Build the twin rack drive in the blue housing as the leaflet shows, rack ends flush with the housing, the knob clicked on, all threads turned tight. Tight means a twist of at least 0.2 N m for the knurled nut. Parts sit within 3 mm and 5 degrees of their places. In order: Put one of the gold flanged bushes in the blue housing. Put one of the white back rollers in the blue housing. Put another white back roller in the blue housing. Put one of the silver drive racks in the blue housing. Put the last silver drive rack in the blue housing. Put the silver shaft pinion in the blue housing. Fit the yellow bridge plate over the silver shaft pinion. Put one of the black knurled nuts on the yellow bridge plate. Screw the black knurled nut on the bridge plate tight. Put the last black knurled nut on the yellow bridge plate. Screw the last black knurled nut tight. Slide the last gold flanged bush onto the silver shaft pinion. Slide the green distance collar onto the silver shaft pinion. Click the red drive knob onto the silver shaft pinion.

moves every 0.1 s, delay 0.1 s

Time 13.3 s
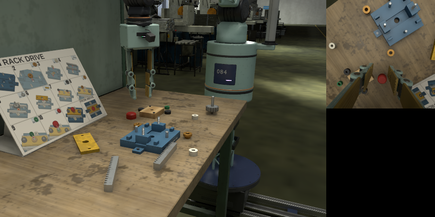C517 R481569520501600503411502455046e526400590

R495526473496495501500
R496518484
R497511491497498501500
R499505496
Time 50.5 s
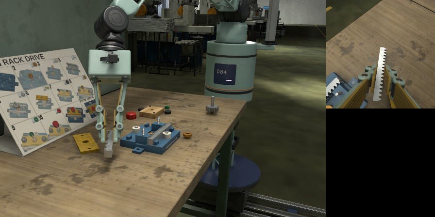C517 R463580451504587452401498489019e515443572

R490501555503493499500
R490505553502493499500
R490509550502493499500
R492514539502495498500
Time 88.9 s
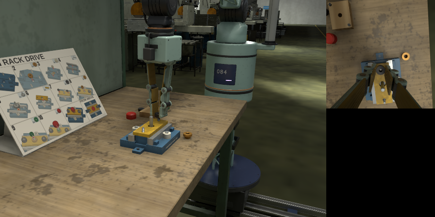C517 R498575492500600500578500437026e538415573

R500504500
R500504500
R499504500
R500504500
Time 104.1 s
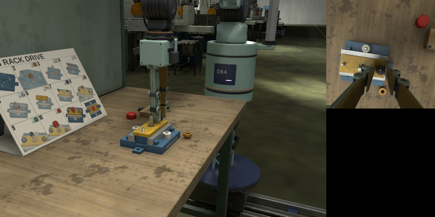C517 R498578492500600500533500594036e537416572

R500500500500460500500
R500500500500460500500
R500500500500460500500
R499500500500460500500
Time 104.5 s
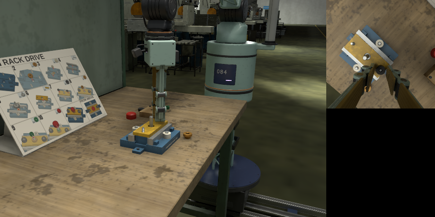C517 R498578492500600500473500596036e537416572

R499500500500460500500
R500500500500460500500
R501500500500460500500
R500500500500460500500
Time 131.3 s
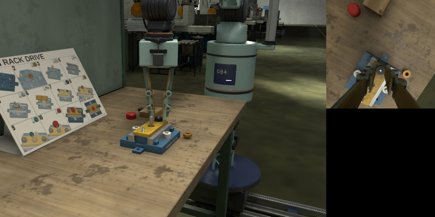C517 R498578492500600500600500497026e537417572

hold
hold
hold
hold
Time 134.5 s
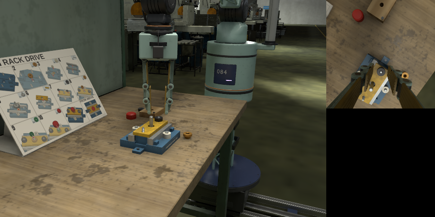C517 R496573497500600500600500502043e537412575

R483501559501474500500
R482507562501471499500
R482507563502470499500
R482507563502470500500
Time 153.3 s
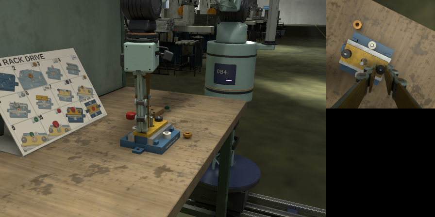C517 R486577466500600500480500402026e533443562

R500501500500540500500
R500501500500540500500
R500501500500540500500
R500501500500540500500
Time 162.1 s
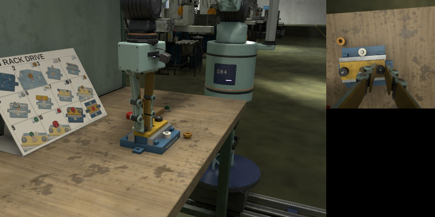C517 R486578466500600500435500424025e533443562

R500500500500540500500
R500500500500540500500
R500500500500540500500
R500500500500540500500
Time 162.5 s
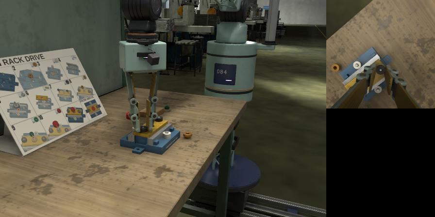C517 R486578466500600500403500475025e533443562

R500500500500540500500
R500500500500541500500
R499500500500541500500
R499500500500540500500
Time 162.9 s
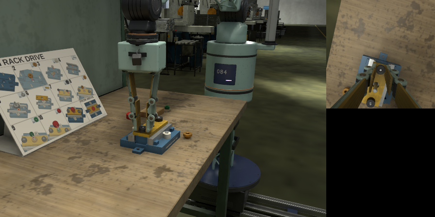C517 R486578466500600500406500535025e533443562

R499500500500540500500
R500500500500540500500
R500500500500540500500
R499500500500540500500
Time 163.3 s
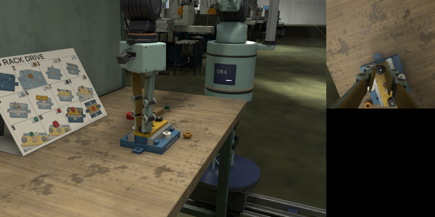C517 R486578466500600500443500582025e533443562

R499500500500540500500
R499500500500540500500
R499500500500541500500
R499500500500541500500
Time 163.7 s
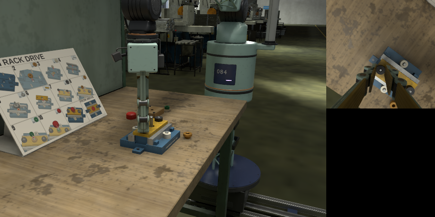C517 R486578466500600500500500600025e533443562

R499500500500540500500
R499500500500540500500
R499500500500540500500
R499500500500540500500
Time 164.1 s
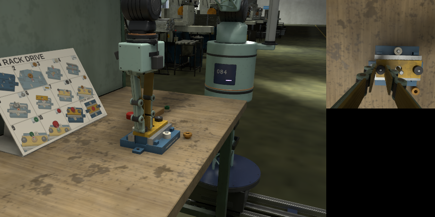C517 R486578466500600500558500581025e533443562

R499500501500540500500
R499500501501540500500
R499500501501540500500
R500500501500540500500
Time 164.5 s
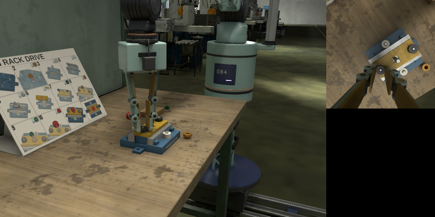C517 R486578466500600500594500534025e533443562

R500500501500540500500
R500500501500538500500
R499500501501524500500
hold
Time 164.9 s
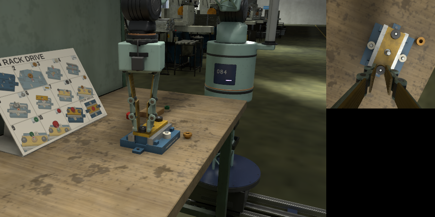C517 R486578466500600499598500478025e533442563

hold
hold
R500500500501500500510
hold
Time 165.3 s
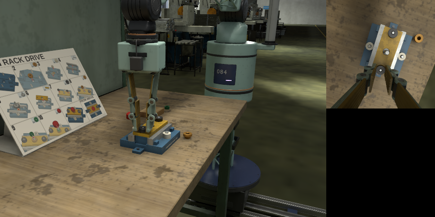C517 R486578466500600500597500475025e533443562

R500500501500499500500
hold
hold
hold
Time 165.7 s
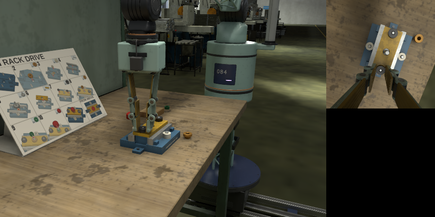C517 R486578466500600500597500475032e532443562

R500500500
hold
R500501500500491500500
R500500500500475500500
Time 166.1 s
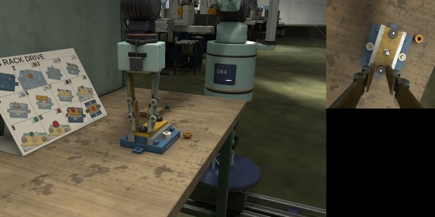C517 R486578466500600500597500477036e532443562

R500500500500463500500
R500500500500460500500
R500500500500460500500
R500500500500460500500
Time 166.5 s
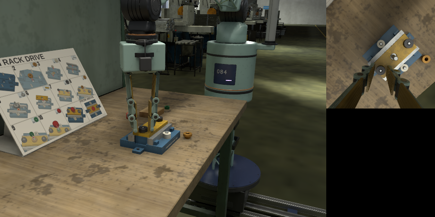C517 R486578466500600500595500530036e532443562

R500500500500459500500
R500500500500459500500
R500500500500460500500
R500500500500460500500
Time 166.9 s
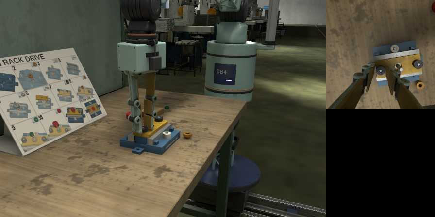C517 R486578466500600500560500580036e533443562

R500500500500460500500
R500500500500460500500
R500500500500460500500
R500500500500460500500
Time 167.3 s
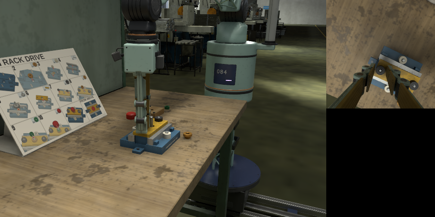C517 R486578466500600500504500600036e533443562

R500500500500460500500
R500500500500460500500
R500500500500460500500
R500500500500460500500
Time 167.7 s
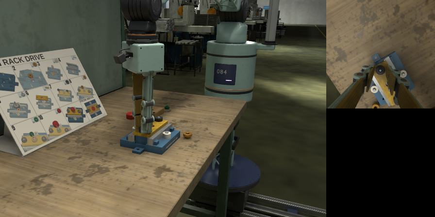C517 R486578466500600500446500584036e533443562

R500500500500460500500
R500500500500460500500
R500500500500460500500
R500500500500460500500
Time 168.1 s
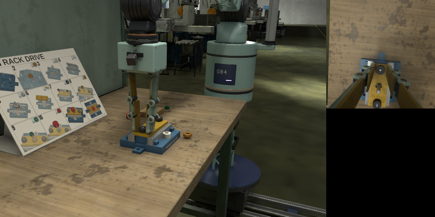C517 R486578466500600500408500538036e533443562

R500500500500460500500
R500500500500460500500
R500500500500460500500
R500500500500460500500
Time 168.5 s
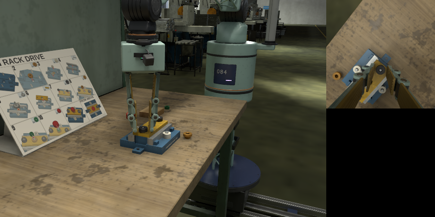C517 R486578466500600500402500478036e533443562

R500500500500460500500
R500500500500460500500
R500500500500460500500
R500500500500460500500
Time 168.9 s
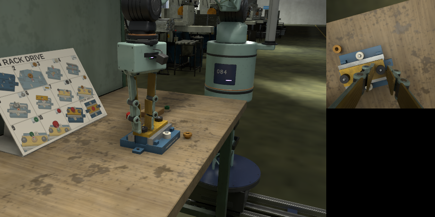C517 R486578466500600500432500426036e533443562

R500500500500460500500
R500500500500460500500
R500500500500460500500
R500500500500461500500
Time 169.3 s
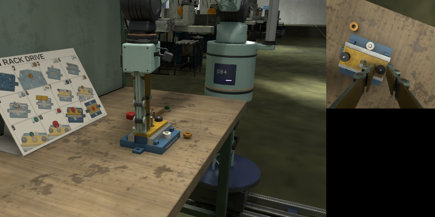C517 R486578466500600500487500401036e533443562

R500500500500472500500
R500500500500488500500
hold
hold
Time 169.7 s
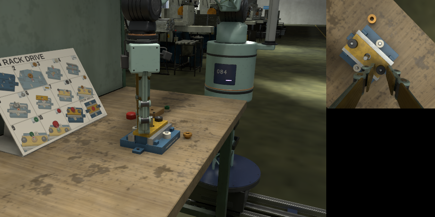C517 R486578466500600500520500402036e533443562

R500500500500501500480
hold
hold
hold
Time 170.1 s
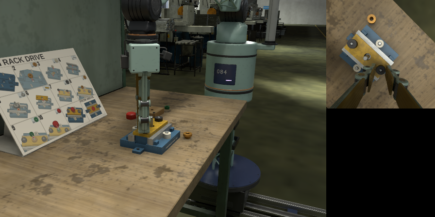C517 R486578466500600500519500402026e533443562

hold
hold
R500499500500505500500
R500500500500520500500
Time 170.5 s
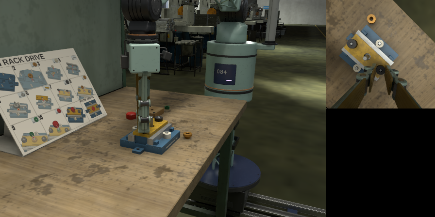C517 R486578466500600500518500402026e533443562

R500500500500534500500
R500500500500539500500
R500500500500540500500
R500500500500541500500
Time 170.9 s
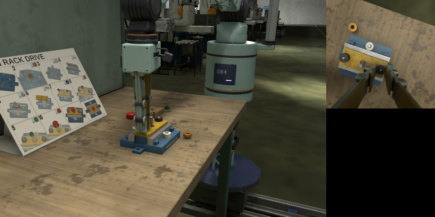C517 R486578466500600500469500405026e533443562

R500500500500540500500
R500500500500540500500
R500500500500540500500
R500500500500540500500
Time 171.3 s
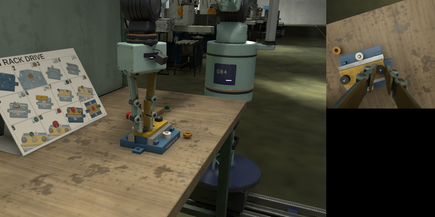C517 R486578466500600500420500440026e533443562

R500500500500540500500
R500500500500540500500
R500500500500540500500
R500500500500541500500
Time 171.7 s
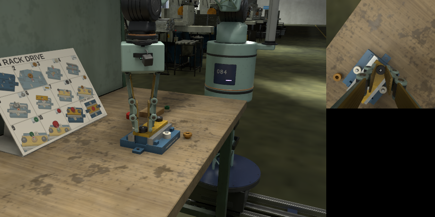C517 R486578466500600500400500496026e533443562

R500500500500541500500
R500500500500540500500
R499500500500540500500
R499500500500540500500
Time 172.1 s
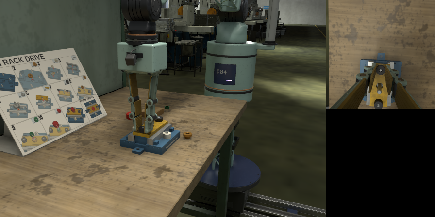C517 R486578466500600500416500554026e533443562

R499500500500540500500
R500500500500540500500
R500500500500540500500
R499500500501540500500
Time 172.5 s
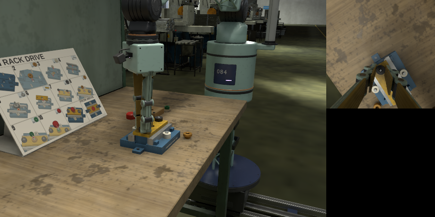C517 R486578466500600500462500593026e533443562

R499500500501540500500
R499500500500540500500
R499500500500540501500
R499500500500540500500
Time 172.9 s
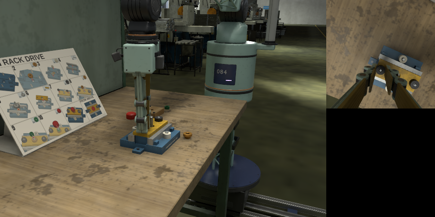C517 R486578466500600500522500598026e533443562

R499500500500540500500
R499500500500540500500
R500500500500541501500
R499500501500541501500
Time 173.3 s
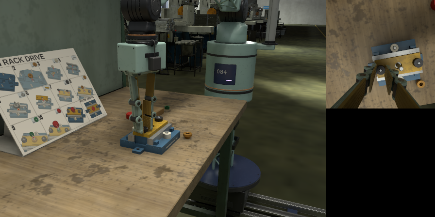C517 R486578466500600500574500567026e532443562

R499500501500540500500
R499500501500540500500
R500500500500540500500
R500500500500540500500
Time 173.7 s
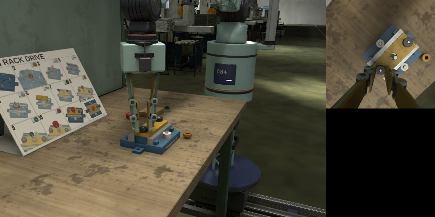C517 R486578466500600500599500513026e533443562

R500500501500533500500
R499499501500517500500
hold
hold
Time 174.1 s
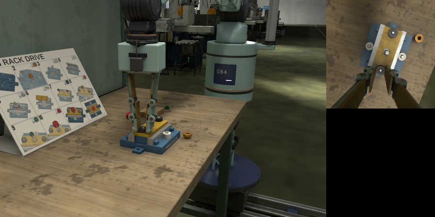C517 R486578466500600500597500475026e533443562

R500499500500499500510
R500499500500499500509
hold
hold
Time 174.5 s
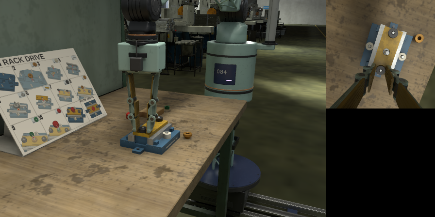C517 R486578466500600500597500475035e533443562

R500501500500498500500
R500501500500485500500
R500500500500469500500
R500500500500461500500
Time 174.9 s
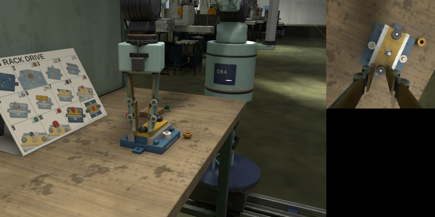C517 R486578466500600500600500491035e532443562

R500500500500460500500
R500500500500460500500
R500500500500460500500
R500500500500460500500
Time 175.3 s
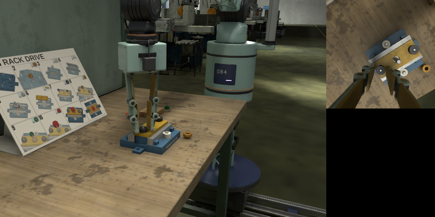C517 R486578466500600500587500549035e532443562

R500500500500460500500
R500500500500460500500
R500500500500460500500
R500500500500460500500
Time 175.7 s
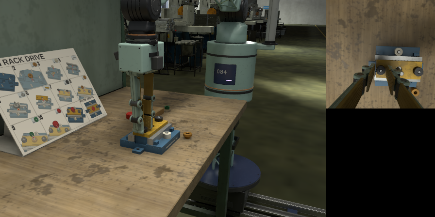C517 R486578466500600500543500590035e532443562

R500500501500460500500
R500500500500460500500
R500500500500460500500
R500500500500460500500
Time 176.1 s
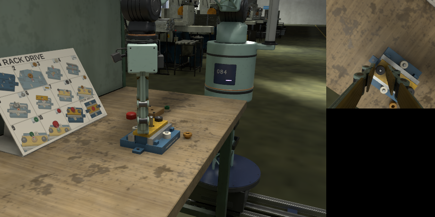C517 R486578466500600500484500599035e532443562

R500500500500460500500
R500500500500460500500
R500500500500460500500
R500500500500460500500
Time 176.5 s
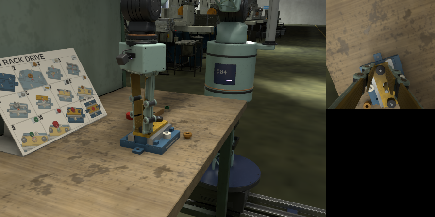C517 R486578466500600500430500572035e532443562

R500500500500460500500
R500500500500460500500
R500499500500460500500
R500500500500460500500
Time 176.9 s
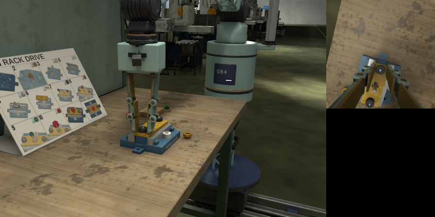C517 R486578466500600500402500519035e532443562

R500501500500460500500
R500500500499460500500
R500500500499460500500
R500499500500460500500
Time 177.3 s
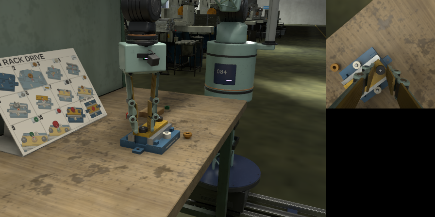C517 R486578466500600500409500459035e533443562

R500500500500460500500
R500501500500460500500
R500500500500460500500
R500500500500460500500
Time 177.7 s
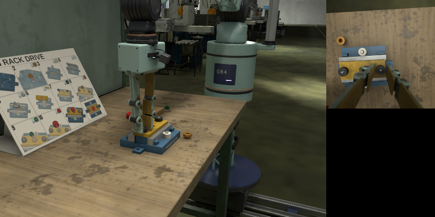C517 R486578466500600500448500414035e532443562

R500500500500460500500
R500499500500460500500
R500500500500464500500
R500501500500478500500
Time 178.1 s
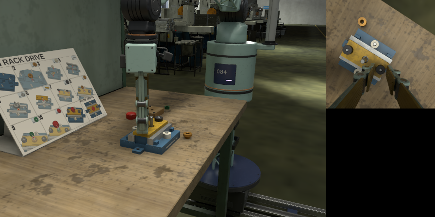C517 R486578466500600500506500400035e533443562

R500500500
hold
hold
hold
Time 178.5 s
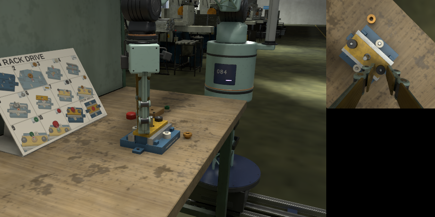C517 R486578466500600500519500402035e533443562

R500500500500500500481
hold
hold
hold
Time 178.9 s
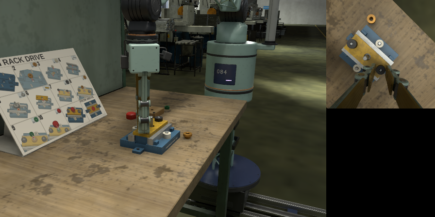C517 R486578466500600500519500402026e533443562

hold
R500500500500511500500
R500500500500527500500
R500500500500537500500
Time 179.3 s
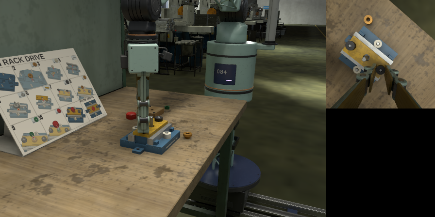C517 R486578466500600500507500400025e533443562

R500500500500540500500
R500500500500540500500
R500500500500540500500
R500500500500490500500
